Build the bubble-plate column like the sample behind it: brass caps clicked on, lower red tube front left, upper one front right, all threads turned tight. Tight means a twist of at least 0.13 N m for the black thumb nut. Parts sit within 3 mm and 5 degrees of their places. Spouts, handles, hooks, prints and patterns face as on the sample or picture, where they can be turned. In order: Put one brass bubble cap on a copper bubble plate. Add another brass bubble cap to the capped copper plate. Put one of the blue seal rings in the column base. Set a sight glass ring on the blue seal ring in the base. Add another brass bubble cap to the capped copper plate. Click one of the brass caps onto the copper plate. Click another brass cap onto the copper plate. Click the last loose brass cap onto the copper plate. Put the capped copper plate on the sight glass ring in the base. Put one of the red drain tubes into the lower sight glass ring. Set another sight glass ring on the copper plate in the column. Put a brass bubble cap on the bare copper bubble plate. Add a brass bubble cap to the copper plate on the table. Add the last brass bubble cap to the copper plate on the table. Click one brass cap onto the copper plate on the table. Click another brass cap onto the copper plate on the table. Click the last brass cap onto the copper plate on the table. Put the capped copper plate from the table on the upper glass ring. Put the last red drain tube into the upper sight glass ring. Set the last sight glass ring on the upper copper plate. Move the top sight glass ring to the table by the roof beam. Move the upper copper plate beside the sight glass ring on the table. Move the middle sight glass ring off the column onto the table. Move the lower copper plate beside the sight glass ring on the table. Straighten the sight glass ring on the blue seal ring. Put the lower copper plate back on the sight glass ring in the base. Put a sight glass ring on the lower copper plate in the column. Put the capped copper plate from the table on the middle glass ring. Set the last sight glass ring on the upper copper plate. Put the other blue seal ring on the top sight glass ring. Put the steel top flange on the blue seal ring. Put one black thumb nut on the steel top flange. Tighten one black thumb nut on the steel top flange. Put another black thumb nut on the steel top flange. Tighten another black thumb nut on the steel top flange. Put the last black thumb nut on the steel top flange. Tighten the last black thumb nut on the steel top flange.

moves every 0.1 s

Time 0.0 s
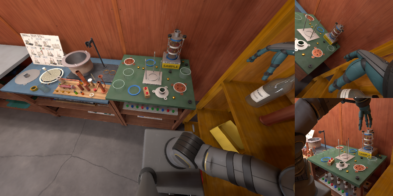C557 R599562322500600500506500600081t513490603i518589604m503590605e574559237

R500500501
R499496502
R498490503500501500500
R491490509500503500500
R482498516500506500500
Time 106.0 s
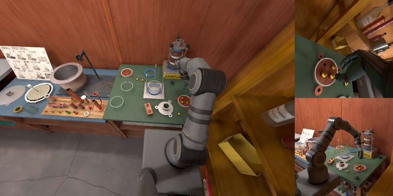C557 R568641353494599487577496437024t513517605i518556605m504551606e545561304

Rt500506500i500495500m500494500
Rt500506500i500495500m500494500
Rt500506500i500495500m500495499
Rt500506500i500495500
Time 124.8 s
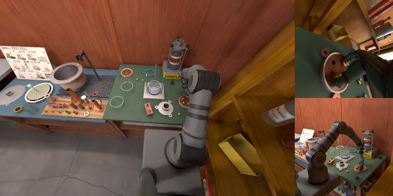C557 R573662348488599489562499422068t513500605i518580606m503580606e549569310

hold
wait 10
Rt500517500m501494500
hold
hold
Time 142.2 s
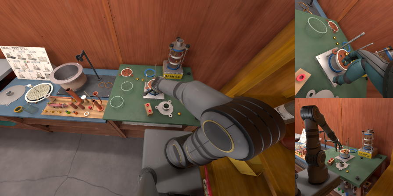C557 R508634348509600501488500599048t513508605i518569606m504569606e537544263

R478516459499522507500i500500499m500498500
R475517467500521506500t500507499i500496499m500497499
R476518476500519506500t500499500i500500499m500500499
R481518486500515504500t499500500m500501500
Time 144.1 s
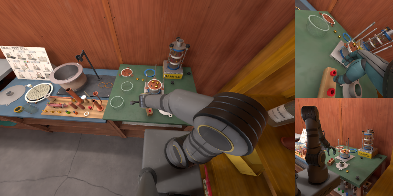C557 R498644335500600500519500598046t513510605i518569605m504568605e534544265

R500507500t500503500i500497500m500497500
R500516499t500505500i500495501m500495500
R500522499t500505500i500495500m500495500
R500523499t500505500i500495500m500495500
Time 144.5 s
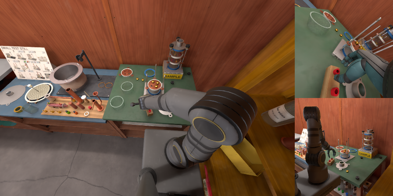C557 R498649335500600500519500598037t513514605i518564605m504564605e533545269

R501519500t500504500i500495500m500495500
R501515500t500504500i500495500m500495500e498504517
R501508500t500504500i500495500m500495500
Rt500504500i500495500m500495500
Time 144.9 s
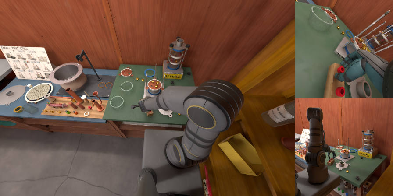C557 R498654335500600500519500598026t513519605i517558605m504558605e532546275

R500500500500500500500t500505500i500495500m500495500
Rt500505500i500495500m500495500
Rt499505500i500495500m500495500
Rt499505500i500495500m500495500
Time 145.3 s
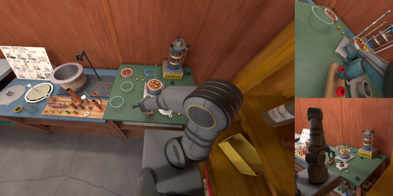C557 R498654335500600500519500598015t513524605i517552605m504552606e532546275

Rt500505500i500495500m500495500
Rt500501500i500495500m500499500
Rt500503499i500499499m500498499
Rt500507498i500497499m500497499
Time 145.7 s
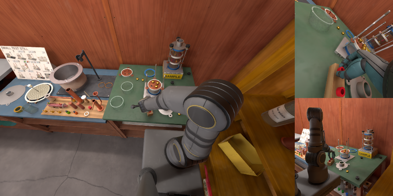C557 R497654335500600500519500598012t513525605i518549605m504550606e532546275

Rt501510497i500497498m500497498
Rt501509498
Rt500508498i500496499m500496499
Rm500496499
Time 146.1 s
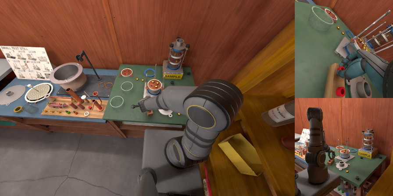C557 R498654334500600500519500598010t513527605i518549605m503551606e532546275

Ri499495499
Rm500495498
Rt500508498
Ri500495498
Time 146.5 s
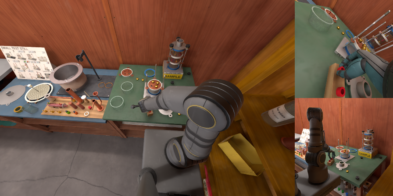C557 R498654335500600500519500598010t513527605i517549605m503550606e532546275

R501494501m501496498
R501485501
R501476501
R501470501
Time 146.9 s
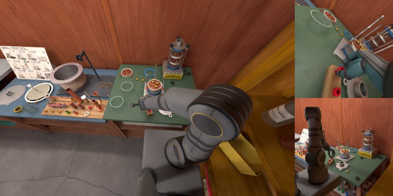C557 R498650335500600500519500598010t513527605i518548605m503550606e533545271

R503464504500497500500
R506457509500493500500t500509497
R510450516500488500500
R512446521500484500500
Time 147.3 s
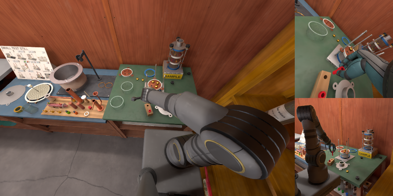C557 R500634338500600500510500599010t513527604i518548605m503550606e536544258

R513445525500481500500t500510497m500495498
R513445528500480499500i499495498
R512449530500479499500
R511453531500478499500
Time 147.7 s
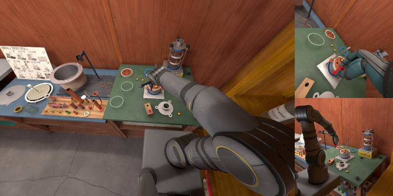C557 R504614348500600500486500599010t513527604i517548605m503550605e540544254

R509461532500478500500
R507469532500478500500
R504482533500479500500
R502494533500479499500
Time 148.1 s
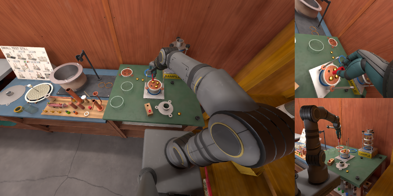C557 R506604359500600500461500592010t513527604i517548605m503550605e540544261

R500514532500481500500
R498531528500483500500
R498546522501487500500
R498552515501491500500
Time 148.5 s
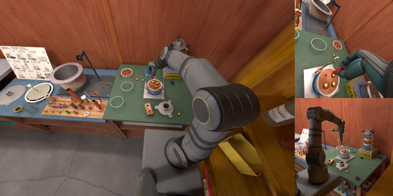C557 R505615368500600500444500583010t513527604i517548605m503550605e536545273

R499550508501494500500
R500542504
R500531502500498500500
R501521501
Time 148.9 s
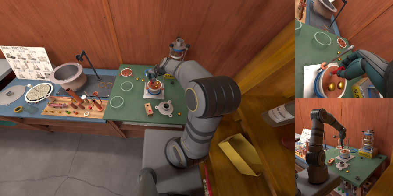C557 R504630370500600500441500580010t513527604i517548605m503550605e534548281

R500512500t499510497
hold
hold
hold
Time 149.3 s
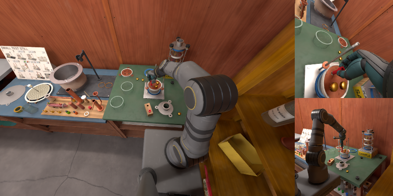C557 R504632370500600500440500580010t512527604i517548605m503550606e533548283

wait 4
R501504501
R500508502501500499500
R500512502
R500513501
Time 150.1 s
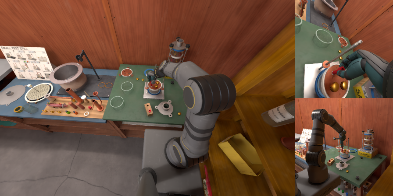C557 R504634370501600500440500580010t512527604i517548605m503550606e533549284

R501516500
R501518499
R501517500
R500514500
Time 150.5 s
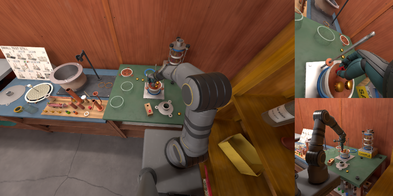C557 R504640370501600501440500580010t512527604i517548605m503550606e533550287

hold
R501504500
hold
R501500500
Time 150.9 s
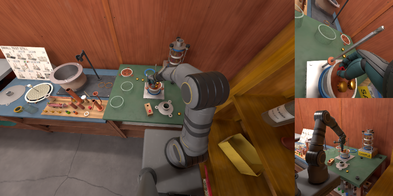C557 R504642370501600501440500580010t512527604i517548605m503550606e533550288

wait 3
R500499500
hold
R500499500
hold
hold
Rt500505499i500498500m500497499
Rt501500500i500499500m500499500
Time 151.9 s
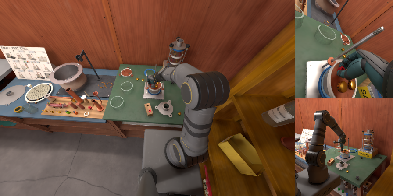C557 R504642370501600501440500580010t512527604i517549605m503550606e533550288

Rt500499500i500501500m500501500
Rt500499500i500502500m500502500
Rt500498500i500503500m500503500
R501498500t500498500i500503500m500503500
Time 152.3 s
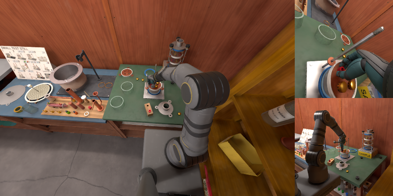C557 R504642370501600501440500580014t513525605i518551605m503552606e533550288

R501493500t500495500i500506500m500507500
R501488500t500497500i500506500m501505500
R500486500
R501488500m500501499
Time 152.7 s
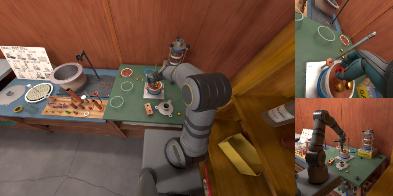C557 R504639370501600501440500580024t512521605i518557605m503558606e533549286

R501492501m500500499
hold
hold
hold
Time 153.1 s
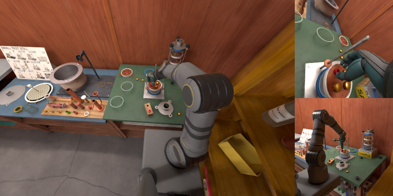C557 R504637370501600501440500580024t512521605i518558605m503558605e533549285

R500491500t500498500i500503500m500502500
R500480499t500492500i500508500m500508500
R498464498500498500500t500487500i500513500m500513500
R495456496500497500500t500483500i500516500m500517500
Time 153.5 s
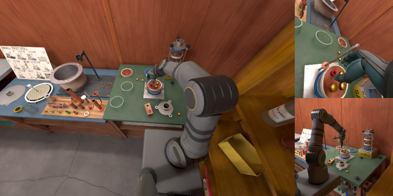C557 R504629370501600501439500580042t512512605i518567605m503567605e533548282

R487455494500495500500t500481500i500518500m500518500
R478462492500496500500t500481499i500515500m500518500
R465478493t501482496i500517496m500518498
R454493495499499501500t501483493i500517493m500518494
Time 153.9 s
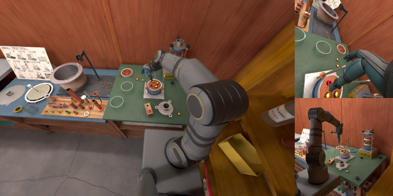C557 R495617367501600501436500577081t513489603i518588604m503590604e534546277

R445509500499501501500t500483491i500519489m500518490
R441518505t499484490i500517489m500514491
R440525511t499489492m500511492
R442529515500498501500m500506496e465520529
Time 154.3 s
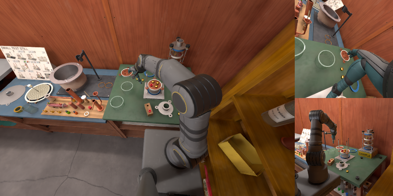C557 R474624369501600500437501578081t512472593i518607593m503607594e526549283

R447532518500496501500
R453534518500494501500
R465534515501494501500
R476533511501494501500t501500500
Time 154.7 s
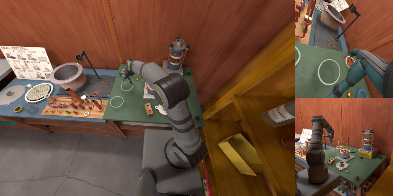C557 R459634374500600499433501574081t512471591i518608592m503608593e515559294

R488527506
R495520503500498500500
R500510502
R501504501500499500500
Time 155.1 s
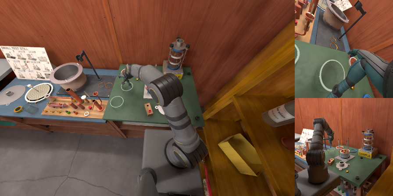C557 R456643376500600500430500571081t513471591i518608592m503608593e513563298

hold
hold
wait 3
R501510499t500505504i500494504m500495504
R501520499
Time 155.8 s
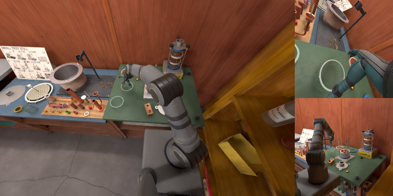C557 R456643376500600500430500571081t513471591i518608592m503608593e513563298

R501529499i500495504m500494504
R501529500i500496503m500494504
R501525500i500496503m500495504
R501519500t500501501i500495504m500495504
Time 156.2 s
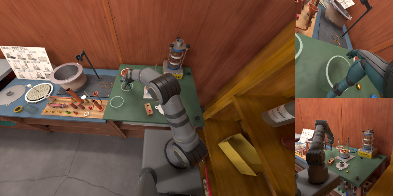C557 R455653376500600500430500571081t513476596i518600597m503600599e512567302

R501511500t500502502i500495503m500495503
Rt500504502i500494503m500494503
R501500500t500504502i500493504m500494503
Rt500505503i500496503m500495503
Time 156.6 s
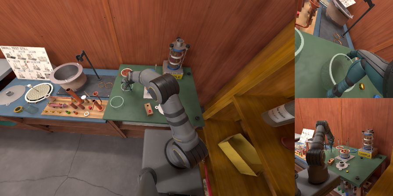C557 R455656376500600500430500571081t513480598i518594601m503594603e512568303

Ri500501500m500495502
Rt500499500m500495501
Rt500498499m500495501
Rm500495500
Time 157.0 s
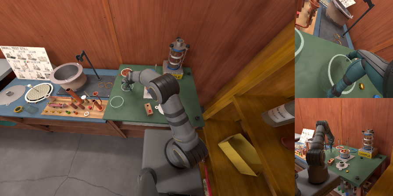C557 R456656376500600500430500571081t513480599i518594602m503589605e512568303

Rt500502500i500498500m500499500
Rt500509503i500492503m500499500
Rt499513505i500490504m500498501
Rt499515505i500489504m500495501
Rt499513504
hold
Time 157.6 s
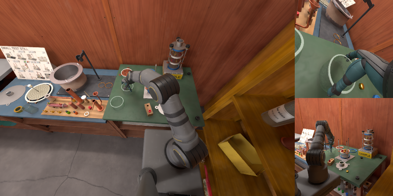C557 R456656376500600500430500571081t513484600i518592603m503589605e512568303

Rt499510503m500493501
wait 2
R501492500
R501480500
R502462500
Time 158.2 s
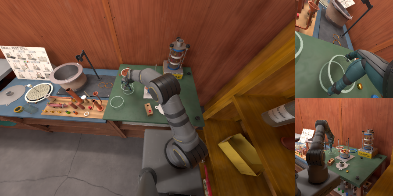C557 R456654376500600500430500571081t513485601i518591603m503589605e513567302

R504448499500498500500m501491500
R507437498500497500500
R511432497500495500500
R516431496500494500500
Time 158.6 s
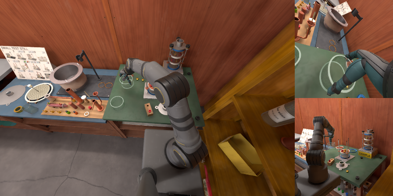C557 R458631375500600500427500568081t513485601i518591603m503589605e516560296

R521433495500492500500
R528436495500491500500
R533439495500490500500t499508502i498489503m501491501
R541444495500489500500
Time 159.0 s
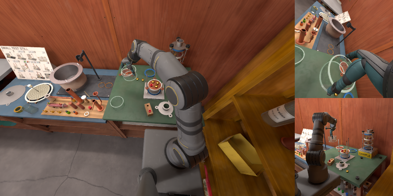C557 R468609373500600501420500560081t514485601i518591604m503589605e524553290

R547449496500488500500
R554456497499488500500
R560463499499487500500
R565475500499486500500t498507501i499491503m502490501
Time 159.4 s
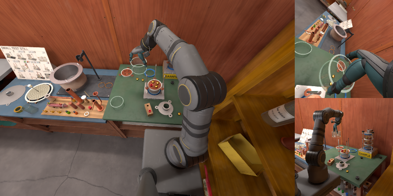C557 R486594372500600500412500547081t514485601i518591603m503589605e531550287

R566487502500484500500
R561504503500483500500
R553521503500483500500e511507514
R539541502499483500500e507509516
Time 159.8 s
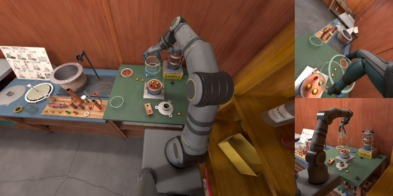C557 R507596373500600500404500528081t514485601i518591603m504589605e537551290

R526555501499484500500
R513563500499487500500
R506563499500490500500
R501555499500493500500
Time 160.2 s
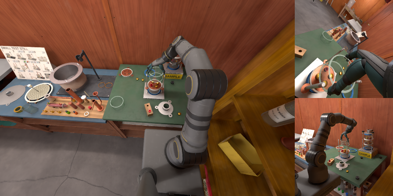C557 R511617373500600500401500512081t513485601i518591603m504589605e538554296

R500546499
R501533500500498500500
R501522499t497506502i499490503
R501510500
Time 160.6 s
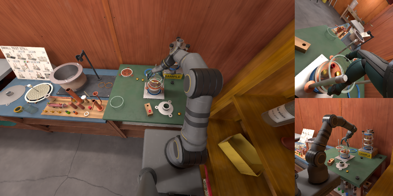C557 R511629373500600500400500509081t513484600i518590604m504589605e539557299

R500504500
hold
hold
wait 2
Rt500507502i499492503m500491501
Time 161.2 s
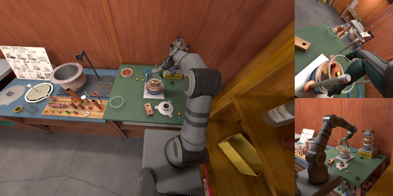C557 R511630373500600500400500510081t512484601i518590604m504589605e539557300

hold
hold
R500504499501500501500
R499508498502500502500
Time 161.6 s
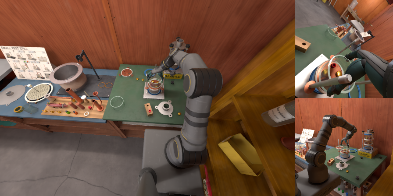C557 R511631373499600500400499510081t513484601i518591604m503588606e539557300

R499511498502500502500
R500510499
R500506500
hold
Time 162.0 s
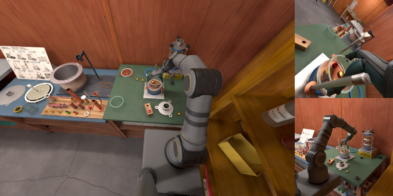C557 R511634372498600502400497510081t513484601i518591604m503588606e539558300

hold
hold
R501500500t499506501i499494502m501494501
Rt500502501i500498501m500498501
Rt500499500i500501500m500501500
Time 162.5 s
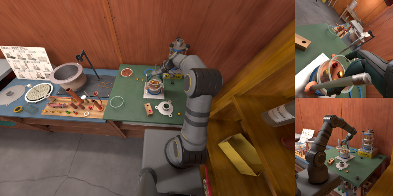C557 R511634372498600502400497510081t513483600i518591603m503589606e539558300

Rt500499499i500501499m500501499
Rt500499499i500502499m500502499
Rt500499498i500503498m500503498
Rt500496497i500508495m500507496
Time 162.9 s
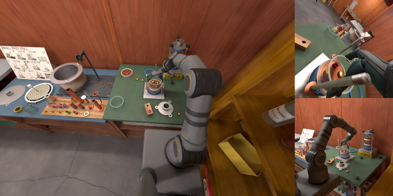C557 R511634372498600502400497510081t513480599i518592603m503591605e539558300

Rt500492494i500512491m500511493
Rt499494496i500513489
Rt499499499i500506494
R500499500i500501499
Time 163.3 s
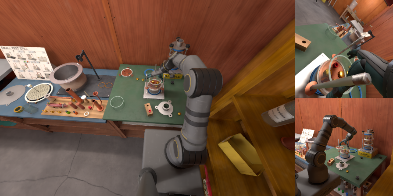C557 R511634372498600502400498510081t513474594i518603594m503601598e539558300

R500494500
R500489500t500501501
R501484500
R501483500
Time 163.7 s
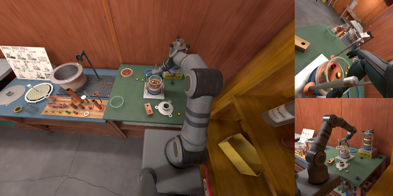C557 R511630372498600502400498510081t512476596i518602596m503602598e539557299

R501484500
R501488500
hold
hold
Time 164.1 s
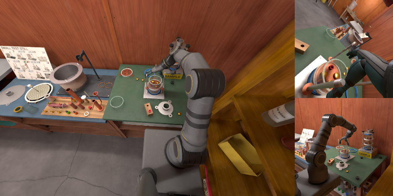C557 R511627372498600502400498510081t512476596i518602596m503602598e539556298

hold
R500499500
hold
hold
R501500500
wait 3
R501491500t500502501i500498502m500497502
R501480500t500508504i500492505m500492505
